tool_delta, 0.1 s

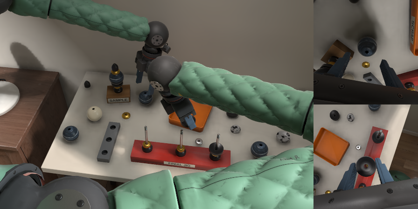R 75 725 649, 32 94 12, 34 0 -94, 43. L -63 827 907, -22 97 -15, 57 0 -82, 70. Base. Camera 913, -2 71 70, 100 2 0

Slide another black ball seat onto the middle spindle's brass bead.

R501501504500500500491 L500500500 B500500500
